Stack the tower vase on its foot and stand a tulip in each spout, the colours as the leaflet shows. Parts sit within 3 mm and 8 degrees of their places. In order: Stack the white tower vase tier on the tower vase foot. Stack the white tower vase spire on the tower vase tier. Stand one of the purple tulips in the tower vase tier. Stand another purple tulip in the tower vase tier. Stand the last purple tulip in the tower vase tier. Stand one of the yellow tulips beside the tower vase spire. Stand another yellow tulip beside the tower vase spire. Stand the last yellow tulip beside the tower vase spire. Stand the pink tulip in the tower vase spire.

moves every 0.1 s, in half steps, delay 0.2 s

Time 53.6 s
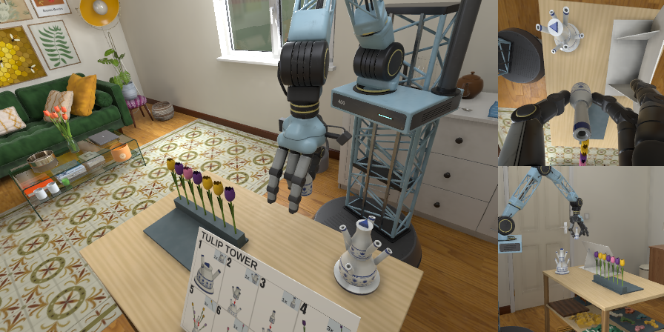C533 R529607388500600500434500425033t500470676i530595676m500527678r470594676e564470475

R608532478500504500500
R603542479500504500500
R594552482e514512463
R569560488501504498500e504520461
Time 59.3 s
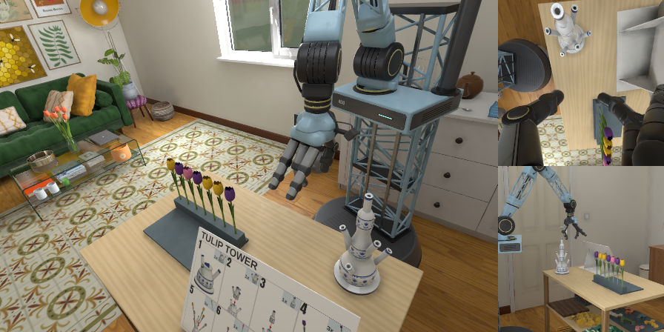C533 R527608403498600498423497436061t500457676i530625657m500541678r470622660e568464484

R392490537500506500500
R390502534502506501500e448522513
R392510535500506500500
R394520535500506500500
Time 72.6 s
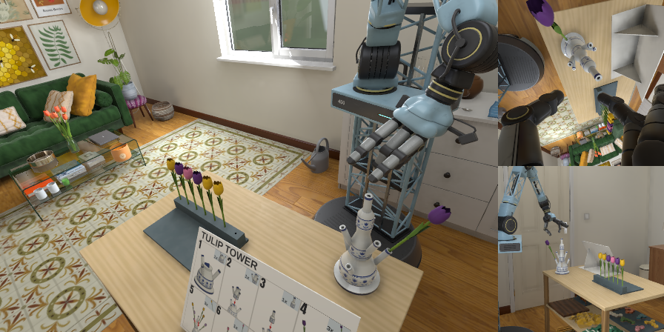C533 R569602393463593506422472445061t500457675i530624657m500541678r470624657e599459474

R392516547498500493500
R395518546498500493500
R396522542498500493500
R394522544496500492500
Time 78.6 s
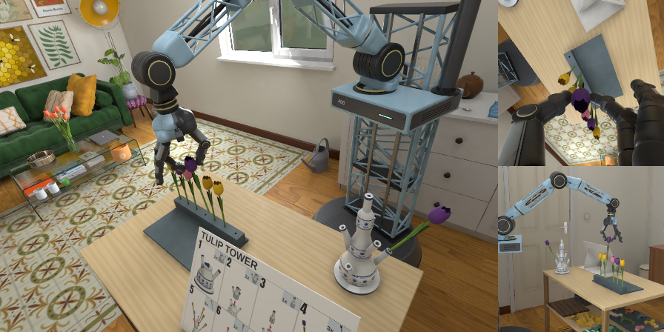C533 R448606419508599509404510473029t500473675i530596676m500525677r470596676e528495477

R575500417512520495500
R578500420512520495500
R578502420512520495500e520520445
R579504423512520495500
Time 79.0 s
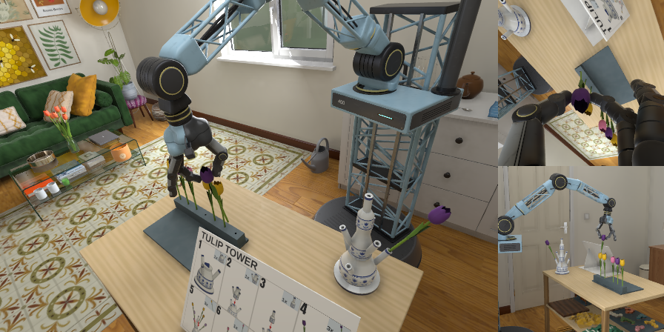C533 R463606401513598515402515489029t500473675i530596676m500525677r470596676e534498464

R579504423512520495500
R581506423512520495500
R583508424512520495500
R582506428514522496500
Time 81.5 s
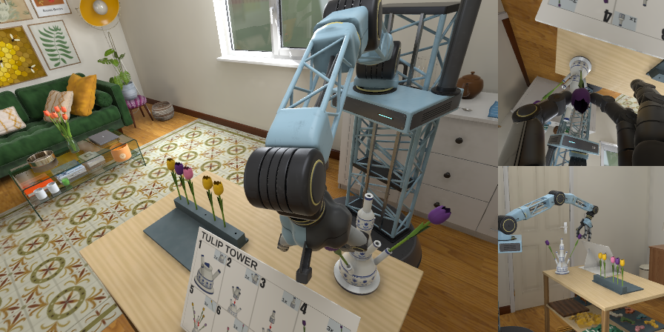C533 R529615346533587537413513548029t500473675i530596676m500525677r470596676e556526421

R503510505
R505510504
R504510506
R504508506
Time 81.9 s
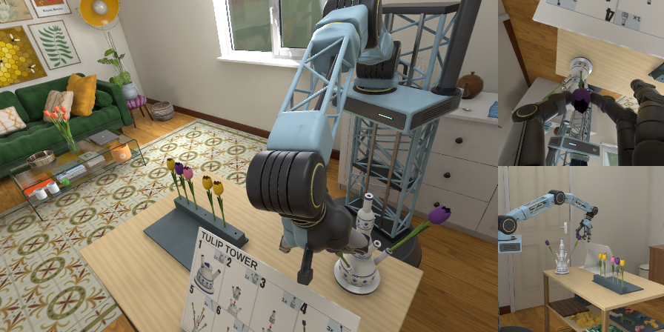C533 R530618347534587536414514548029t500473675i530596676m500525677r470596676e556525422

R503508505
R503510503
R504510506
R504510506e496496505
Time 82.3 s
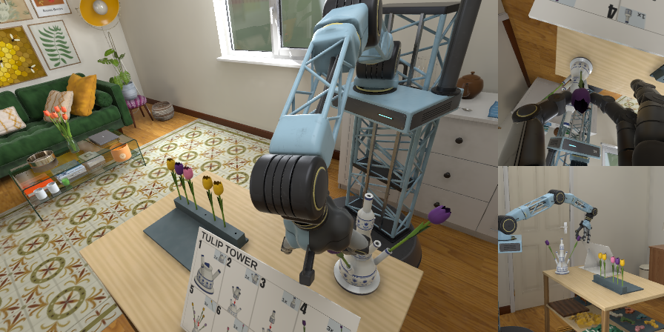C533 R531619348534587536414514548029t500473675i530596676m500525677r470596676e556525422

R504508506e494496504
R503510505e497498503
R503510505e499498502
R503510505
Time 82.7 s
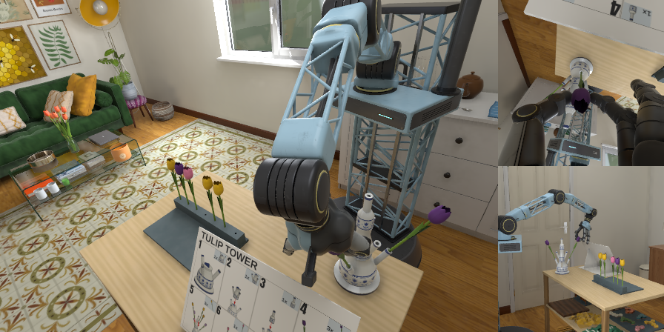C533 R532622349534587536413514548029t500473675i530596676m500525677r470596676e556524423

R503508505
R504508506
R505508504
R503508503
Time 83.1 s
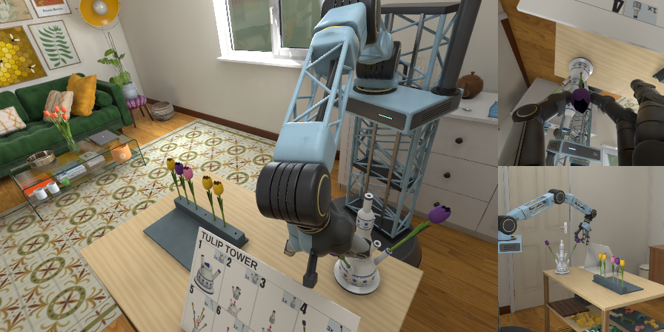C533 R532624350534587536413514548029t500473675i530596676m500525677r470596676e556524423

R503510505
R504510506
R504508506
R503508505
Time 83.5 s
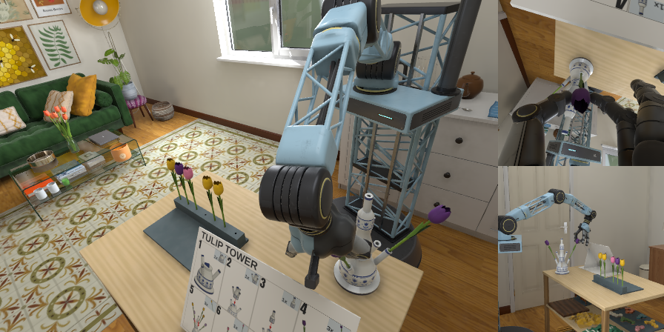C533 R533626351534587536413514548029t500473675i530596676m500525677r470596676e556523423

R503508505
R503508503
R503506503
R503506503
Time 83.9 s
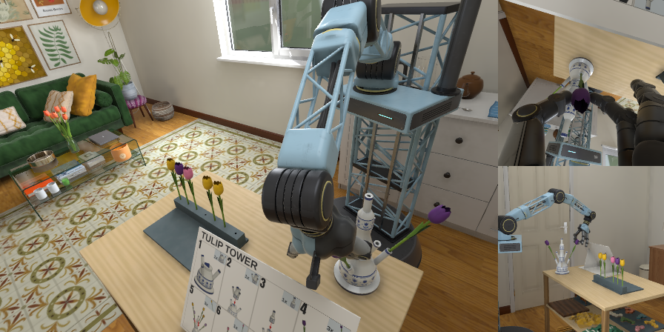C533 R534628352534587536413514548029t500473675i530596676m500525677r470596676e556523423

R500500500
hold
hold
hold
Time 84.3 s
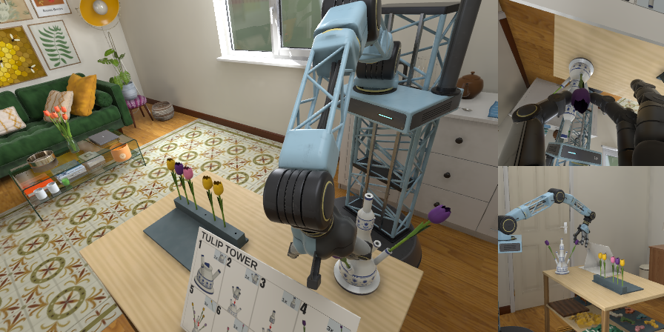C533 R534628351534587536413514548029t500473675i530596676m500525677r470596676e556523423

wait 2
R499502502t500509498i500499500m500486496r500499500
R501504503t500502499i500499500m500496499r500499500
Rt500499500i500501500m500501500r500501500
Ri500501500r500501500
Rt500499500
Rt500499500m500501500
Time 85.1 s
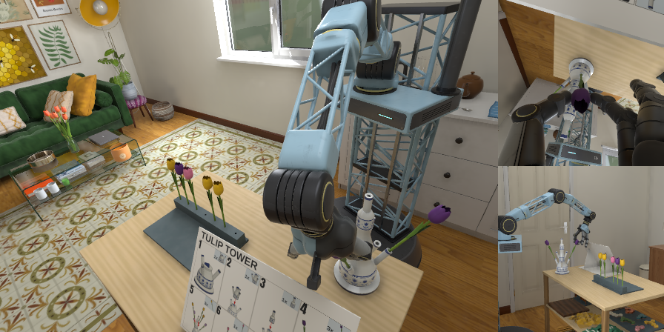C533 R534629352534587536414514548032t500471675i530596676m500526677r470596676e556523423

R500496500t500496500m500503500
R498492499t500491500i500512494m500509500r500512493
R492480493t500489500i500517490m500511500r500520488
R487468489t500489500i500520487m500511500r500520487
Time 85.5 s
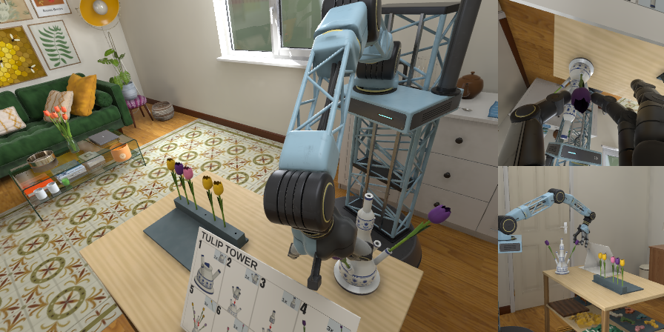C533 R534628351534587536413514548039t500467675i530599675m500530677r470598675e556523423

R481454494497496501500i500515490r500516489
R477444507494492500500i500512491r500510492
R462430528492488499500i500507494r500506495
R449428547489486501500m500501501r500503497
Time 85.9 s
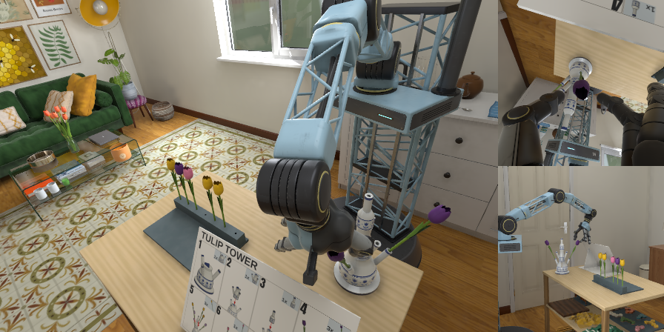C533 R530619351532588535412514546060t500457675i530621661m500540677r470621660e556520425

R436438561487486500500i500501499r500502498
R431454572487484500500i500503497
R424476579489484501500i500505496r500501499
R424490579489484501500
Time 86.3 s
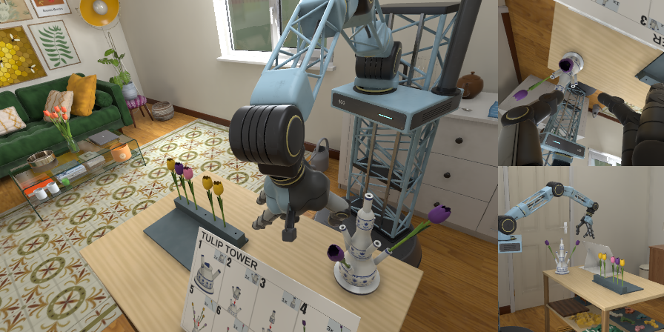C533 R518607362529591531408518535061t500457675i530621660m500542678r470624657e553506436

R424500581489484501500i500503497
R421506582489484503500
R424512581489484503500e469472557
R424512581489482503500e469476557
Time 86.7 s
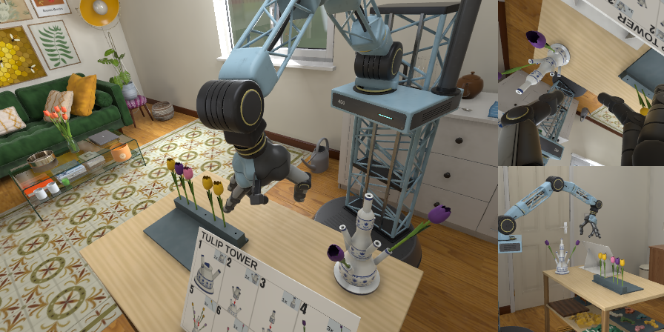C533 R502607379525593526404519522061t500457675i530625657m500542678r470624657e547498448

R424514581491482503500e472480556
R423514583491482503500
R426516581489482503500
R425516583488482505500
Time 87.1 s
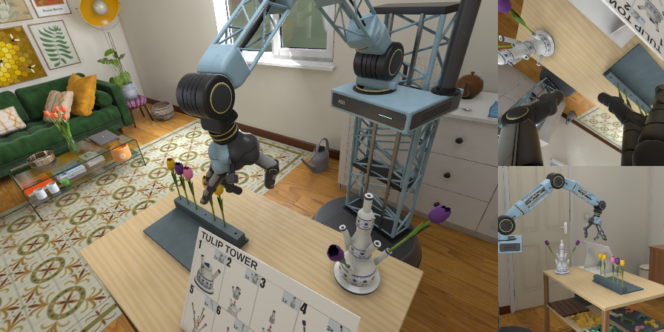C533 R487610396520595522402519508061t500457675i530625657m500542678r470624657e541494460

R425514583490482505500
R428512582490482505500
R426512581490482505500
R425512583490482505500
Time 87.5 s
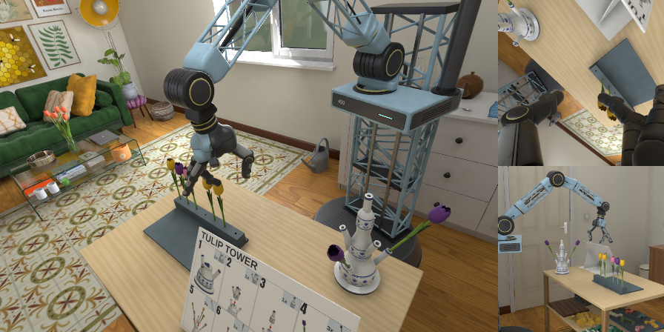C533 R471613413515597516402517493061t500457675i530625657m500542678r470624657e536491471

R425512583490482505500
R427512584490480505500
R427510584490480505500
R427508584492480506500e470504562
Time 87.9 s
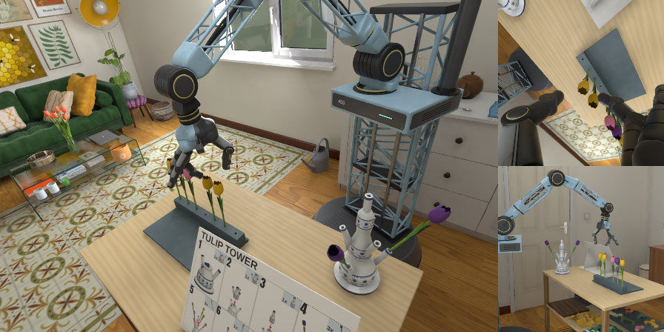C533 R456616430511599511403513479061t500457675i530625657m500542678r470624657e530491482

R424510585491482508500
R424510585491480508500
R425510583491480508500
R428508582491480508500
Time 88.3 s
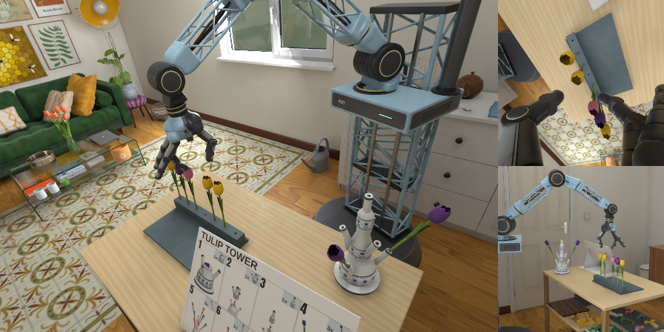C533 R440618447505600506407507464061t500457675i530625657m500542678r470624657e524492495

R428510582491480508500
R430510581491482508500
R441512565494484506500
R458514547494488504500
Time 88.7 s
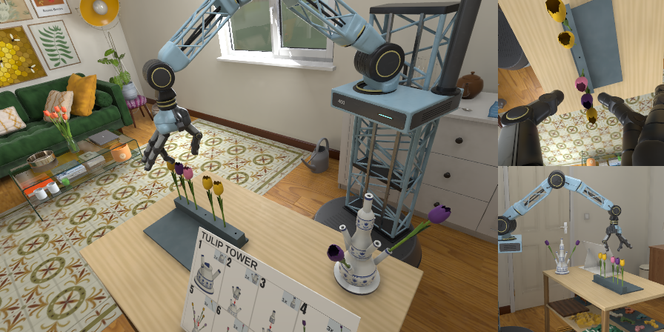C533 R425620464500600500413500451061t500457675i530625657m500542678r470624657e518496506

R478518522497494503500
R491520508
hold
R503506499
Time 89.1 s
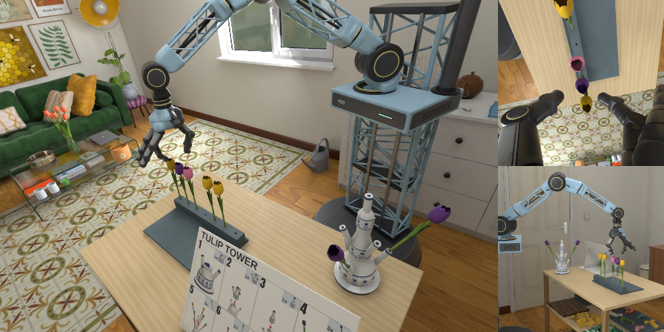C533 R419623470498600497416497446061t500457675i530625657m500542678r470624657e515500511

R502500501
hold
R500502500t500501501m500498500
R499516497t500505501m500494500
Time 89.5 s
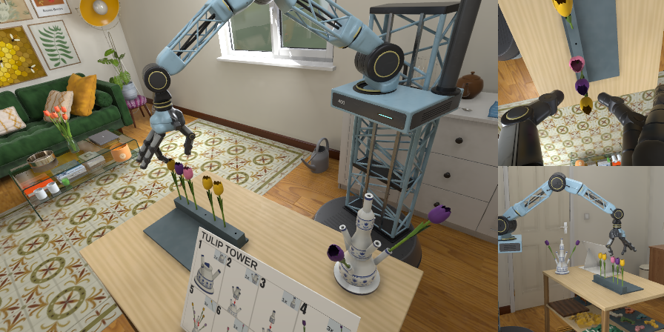C533 R419624470498600497416497446061t500457675i530625657m500542678r470624657e515500511

R499534497t500508501m500491500
R497552495t500510500m500489500
R499560496t500511500m500489500
R499550496t500512500m500489500
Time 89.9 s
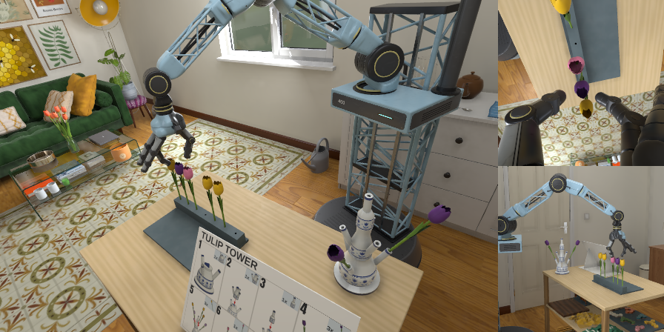C533 R419630470498600497416497446046t500463676i530625657m500533678r470624657e513503510

R501532498t500506500m500494500
R500512500t500506500m500499500
Rt500504499i500499501m500493498r500500501
Rt500509497i500494505m500483494r500495504
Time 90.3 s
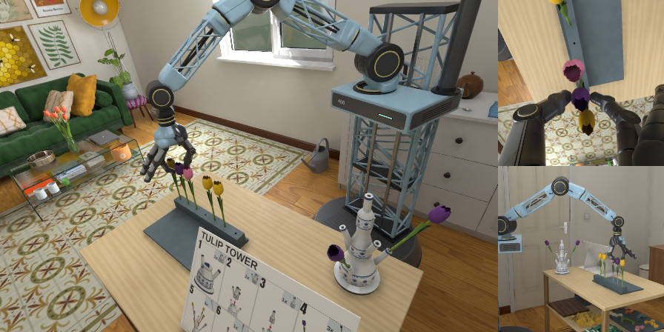C533 R419637469498600497416497446031t500472676i530625657m500527679r470624657e510506509

Rt500514495i500493506m500475491r500493506
Rt500515494i500492506m500475490r500492506
Ri500492506m500474490r500492506
Rt500515495i500492506r500492506
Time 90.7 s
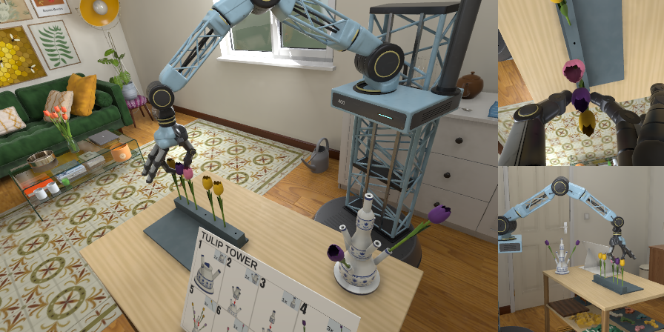C533 R419638469498600497416497446028t500473676i530618662m500525678r470618662e510507509

Ri500492505r500492505
Ri500492505r500492505
R500500500i500492505r500492505
R500496500i500492505r500492505
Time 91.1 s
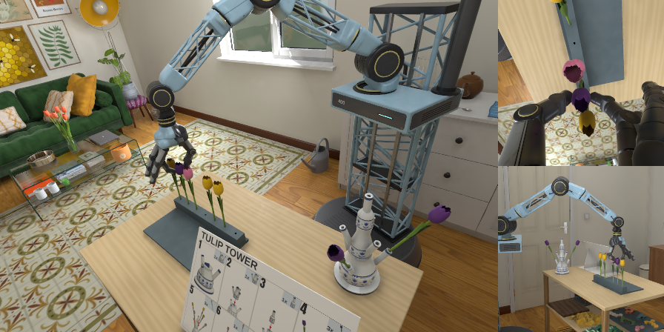C533 R419638469498600497416497446028t500473676i530608669m500525678r470608669e510507509

R500480500i500492504r500492504
R501458503i500493503r500492504e512482510
R503430505i500494503r500494503e520468515
R508414509498500499500
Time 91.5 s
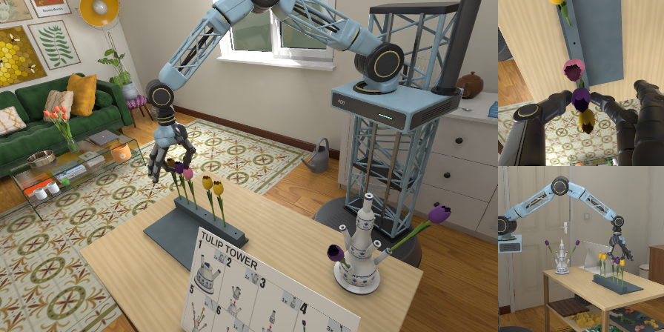C533 R419634469498600497416497446028t500473676i530598675m500525678r470598674e512505510

R521408519496500499500
R543412530495500496500
R569424526495500496500
R588438513495500496500
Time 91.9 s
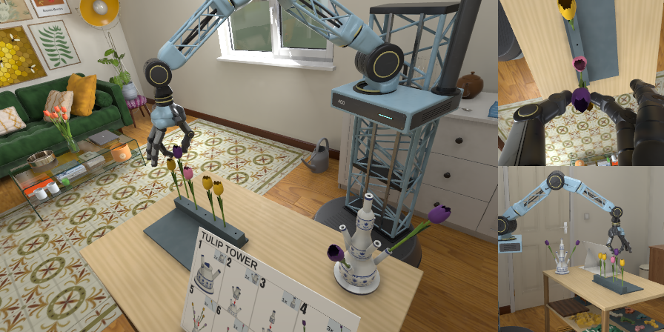C533 R423616473498600495416496446028t500473676i530595676m500525678r470595676e520493515

R602454495493500496500
R606466484493500496500
R608474476491500495500
R608478470491500495500
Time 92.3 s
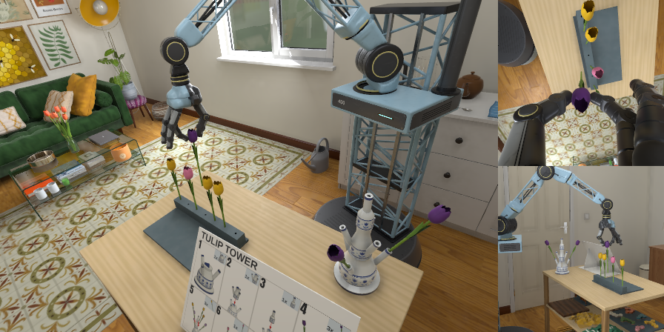C533 R443605473499600491416494446028t500473676i530595676m500525678r470595676e535478519

R607482467491500495500
R606486465492500493500
R606490463490498493500
R606492463489498494500
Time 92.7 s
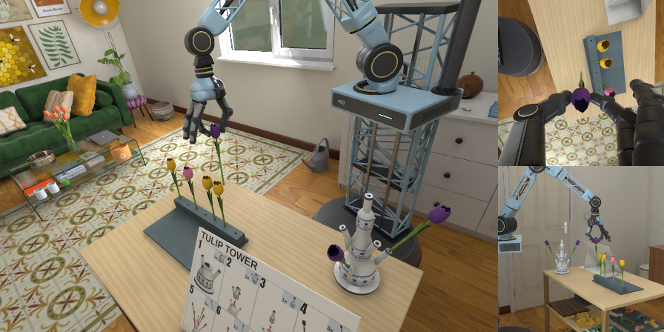C533 R465601466502599485416493447028t500473676i530595677m500525678r470595676e549468520

R606494463489500494500e556470509
R606496458489500494500
R606498458489500494500
R606500458487500494500
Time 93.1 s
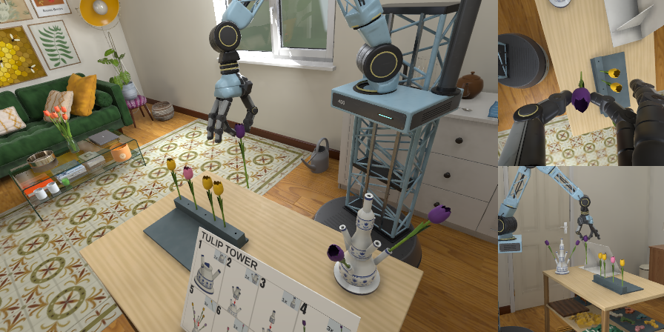C533 R487600458504597478416491447028t500473676i530595677m500525678r470595676e561461521

R606504458487500494500
R603506460487500494500
R604508458487498494500
R604510456485498493500
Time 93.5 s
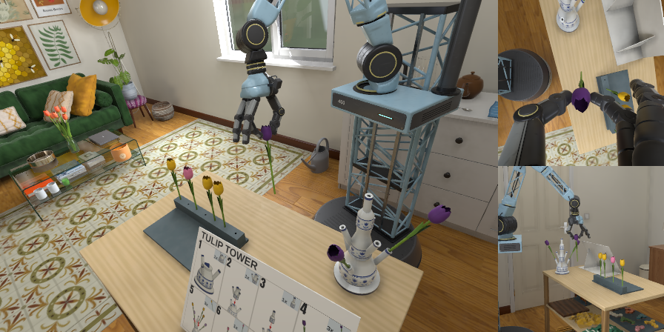C533 R509601449507595470416490448028t500473676i530595677m500525678r470595676e573456521

R603514455485500493500
R599518454485500493500
R599524452485500493500
R593532452485500493500e473508512
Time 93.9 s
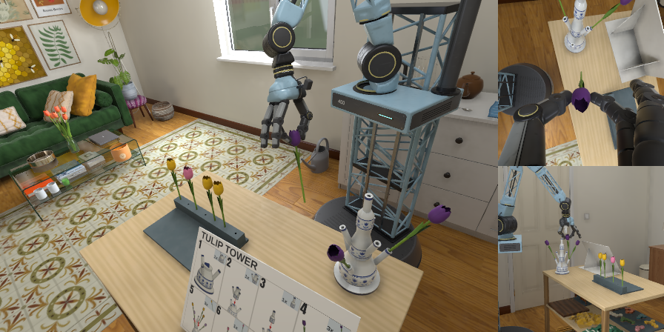C533 R530603440510592461415488448028t500473676i530595677m500525678r470595676e579454520

R570540457485500493500e444518518
R548542463487498494500e424528515
R526536472e432526508
R512526483e451520503
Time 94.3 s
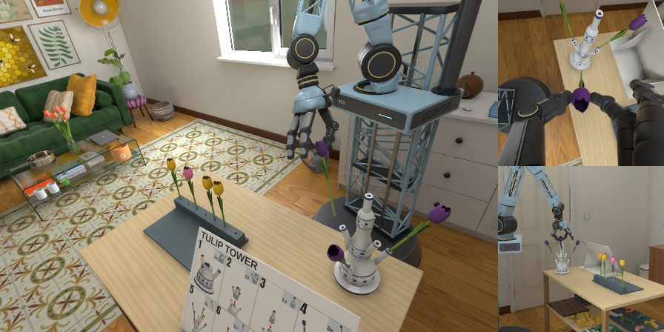C533 R545611431514587453415486449028t500473676i530595677m500525678r470595676e571457522

R504512493
R501504498
hold
hold
